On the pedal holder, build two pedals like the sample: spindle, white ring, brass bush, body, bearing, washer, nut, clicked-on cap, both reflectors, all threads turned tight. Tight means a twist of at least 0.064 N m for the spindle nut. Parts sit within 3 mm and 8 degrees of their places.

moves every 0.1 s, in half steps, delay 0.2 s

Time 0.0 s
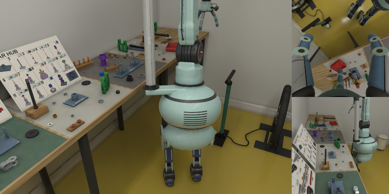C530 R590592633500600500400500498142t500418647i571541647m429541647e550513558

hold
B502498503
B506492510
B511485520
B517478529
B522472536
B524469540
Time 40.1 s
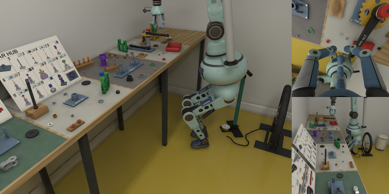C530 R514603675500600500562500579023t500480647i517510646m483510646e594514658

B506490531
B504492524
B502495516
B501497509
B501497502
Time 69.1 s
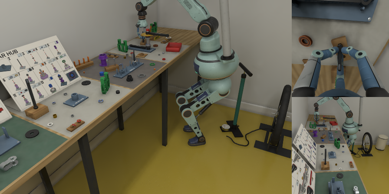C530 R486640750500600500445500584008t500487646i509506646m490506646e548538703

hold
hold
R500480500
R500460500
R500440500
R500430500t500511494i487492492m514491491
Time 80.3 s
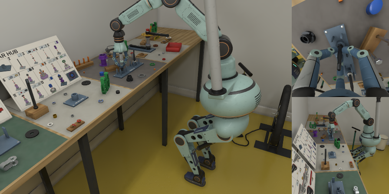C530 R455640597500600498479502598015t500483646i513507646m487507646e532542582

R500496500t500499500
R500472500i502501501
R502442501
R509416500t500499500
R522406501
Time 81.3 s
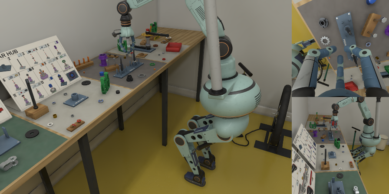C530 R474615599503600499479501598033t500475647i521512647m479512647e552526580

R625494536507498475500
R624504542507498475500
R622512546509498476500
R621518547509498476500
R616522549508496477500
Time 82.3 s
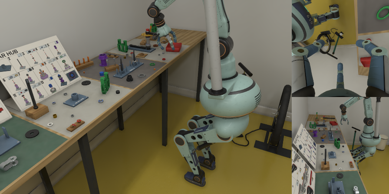C530 R540620622542590513474498596090t500447647i546527647m454526647e576516577

R617532552509498476500
R614536553508498477500
R612538552508496477500
R614542553509496476500
R610546553509496476500
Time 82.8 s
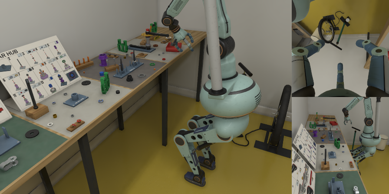C530 R572629636559578520471497596090t500447647i546527647m454526647e576516580

R607552554509496476500
R605558555509496476500
R602564556509496476500
R597570556509496476500
R592578554509496476500
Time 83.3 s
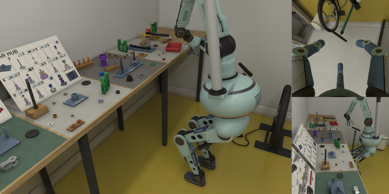C530 R602643650574561527468497595090t500447647i546527647m454526647e568525600

R585584555508494477500
R580590555508494477500
R577596553508496477500
R571602551508496477500
R568606549508496477500
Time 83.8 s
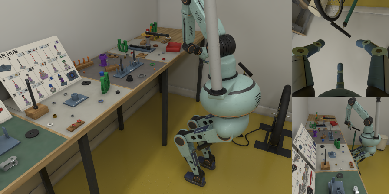C530 R625664665585541533465497594090t500447647i546527647m454526647e566553632

R567610546508496477500
R563612545507494479500
R563616540507494479500
R562618538507494479500
R564620534507496479500
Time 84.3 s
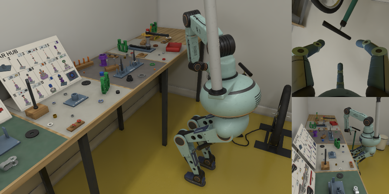C530 R642692678590520538462498592090t500447647i546527647m454526647e574593652

R565618530507496479500
R572614529507496481500
R580602528505496485500
R588584530
R589562530501496498500
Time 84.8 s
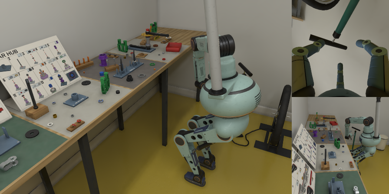C530 R661721687592500540460500592090t500447647i546527647m454526647e592635651

R579542525
R561528520
R535514510
hold
hold
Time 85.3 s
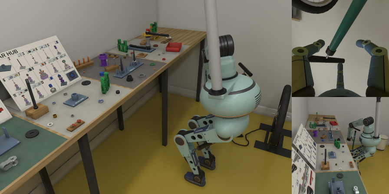C530 R679730694591499541459500591090t500447647i546527647m454526647e607649645

R500502500
R504502502
R524506511
R548512520
R558512522
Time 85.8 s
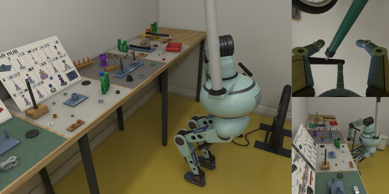C530 R681731695591500541459500591090t500447647i546527647m454526647e609650644

R554508521
R546504515
R537502511
R522500506
hold
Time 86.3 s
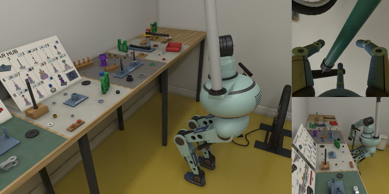C530 R695733699591499541459500591090t500447647i546527647m454526647e618656639

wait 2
Rt500504500i496497500m504498500
hold
Rt500504500m504498500
Rt500505500i496498500m504498500
Ri496498500m504498500
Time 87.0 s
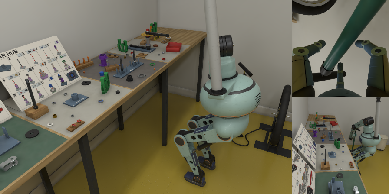C530 R696733699591499541459500591083t500450647i543524647m457524647e619656638

Rt500505500i496498500m504498500
Rt500505500i496498500m504498500
Rt500505500i496497500m505497500
Rt500506500i496497500m505497500
Rt500506500i495497500m505497500
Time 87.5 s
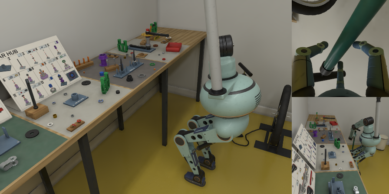C530 R696733699591499541459500591070t500458647i537521647m463521647e619656638

Rt500506500i495498500m505497500
Rt500506500i495498500m505497500
Rt500506500i495497500m505497500
Rt500506500i495497500m505497500
Rt500506500i495497500m505497500
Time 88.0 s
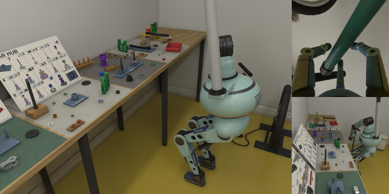C530 R696733699591499541459500591053t500467647i531518647m470517647e619656638

Rt500504500i495497500m505497500
Rt500501499i495497499m505497499
Ri495497500m505497500
Ri495497500m505497500
Rm505497500
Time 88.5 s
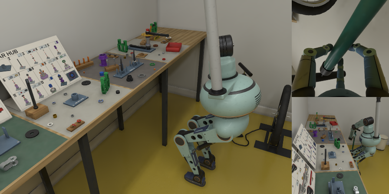C530 R696733700591499541459500591042t500469647i524514647m476514647e619656638

Ri495496499m506496499
Ri495496499m506496499
Ri495496499m506495499
Ri495496499m505495499
Ri495496499m506495499
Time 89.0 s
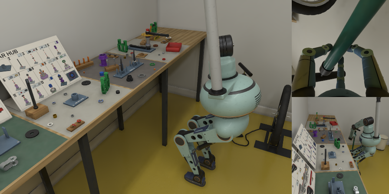C530 R696733700591499541459500591035t500469647i520513647m482512648e619656638

Rt500501500m506495499
Ri495495500m506494499
Ri495495499m506494498
Ri494495499m507493498
Ri493494498m507493498
Rm507493498
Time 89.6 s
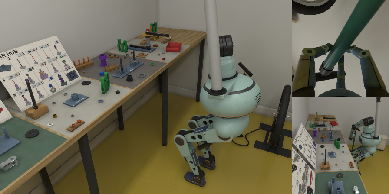C530 R696733700591499542458500591030t500468647i516511648m486511648e619656638

Ri494494499m507493498
Ri494494499m507493498
Ri494494499m507493498
Ri493493498
Rt500508498i491492495m509492494
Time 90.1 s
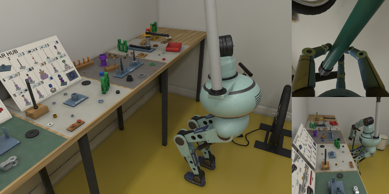C530 R696733700591499541459500591024t500467648i511509649m491508649e619656638

Rt500519493i480486485m521485484
Rt500528487i471480473m530480472
R499502497t500528486i470480471m531480470
Rt500525488i471483473m530483472
Rt500517493i471488476m530488475
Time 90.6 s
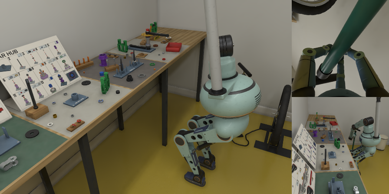C530 R696733700591499541459500591006t500476644i505501645m496500645e619656638

Ri472489477m529489476
Rt500515493
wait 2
R502502501t500523487i465484465m536484463
R508502506t500525485i463483461m538483459
R513502510t500525485i462483460m538483459
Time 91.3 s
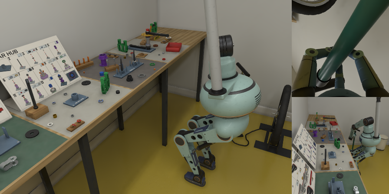C530 R696733700591500541459500591003t500481642i505498643m496497644e619656638

R516502512t500525485
R518498513
R515494511
R507488508500500500500
R503486503
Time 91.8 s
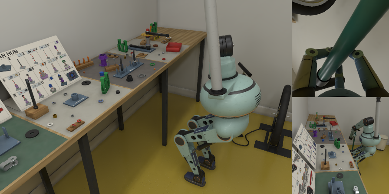C530 R701733703591500541459500591004t500483641i506496643m497495643e622661635

R500486500m539485459
R498482499t500522486
R498480499i461486460
R500480500m539485458
R500480500
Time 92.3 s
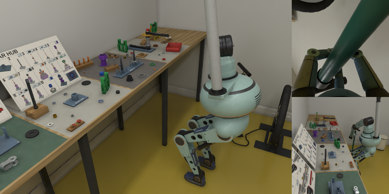C530 R701729703591500541459500591003t500486641i505495643m496495644e622654639

R498484499
R497488501
hold
hold
hold
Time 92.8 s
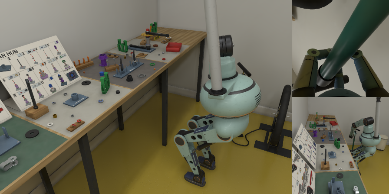C530 R701725703591500541459500591003t500486641i505495643m496495644e622650641

Rt500518489i466486466m534485465
Rt500501499i488498489m511498489
Rt500480505i520516502m478517502
Rt500472505i533524503m467526503
Rt500471505m462527503
Rt500482501i519516502m476517501
Rt500495500m492506500
Rt500502500
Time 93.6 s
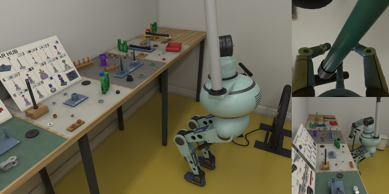C530 R701725703591500541459500591064t500457647i534516646m465519646e622650642

R497502497t500504500
R488506492m502499500
R481508489
R477508487
R476508489
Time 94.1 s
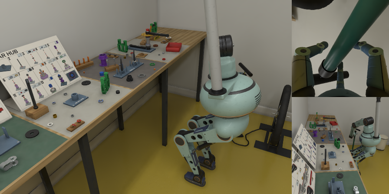C530 R699726702591500541459500591071t500456646i537522646m462522646e621650642

R476508489
R485508491
R494504495
hold
hold
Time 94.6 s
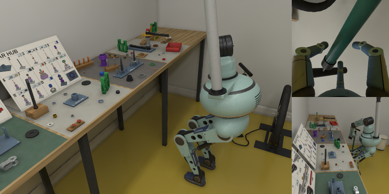C530 R694728699591500541459500591070t500457646i537522646m463521646e618650643

hold
R504498500
R507498499t500505500i496497500m504498500
hold
R503500499t500505500m504498500
Rt500505500i496498500m504498500
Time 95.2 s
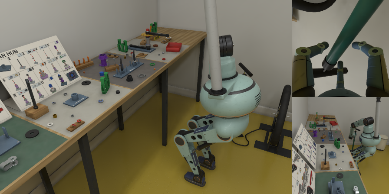C530 R695728699591500541459500591064t500460646i535520646m465520646e619649643

Rt500505500i496498500m504498500
Rt500505500i496498500m504498500
Rt500505500i496498500m504498500
Rt500505500i496498500m504498500
Rt500505500i496498500m504498500
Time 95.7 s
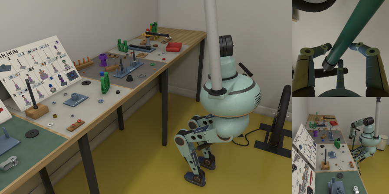C530 R695728699591500541459500591052t500467646i529517646m470517646e619649643

Rt500499500i496498500m504498500
Ri496497500m504498500
Ri496497500m503497500
Ri496497500m504497500
Ri496497500
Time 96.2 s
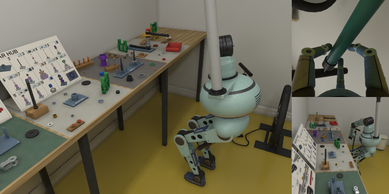C530 R695728699591500541459500591044t500467647i524515647m475515646e619649643

Ri495497500m499500500
Ri495496500
Ri495496499
Ri494495499
Ri494495499
hold
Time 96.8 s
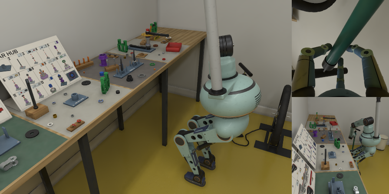C530 R695728699591500541459500591041t500467647i520513648m475515647e619649643

Ri494494499
Ri494493499
Ri493493498
Ri493492498
Ri492492498
hold
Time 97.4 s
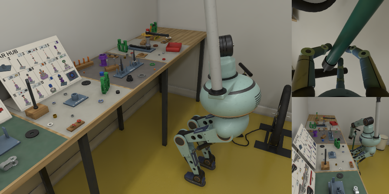C530 R695728699591500541459500591039t500466647i515512649m475514647e619649643

Ri492491498
Ri491491497
Ri491491497
Rt500509497i486488490m510494496
Rt500518494i478482483m520488491
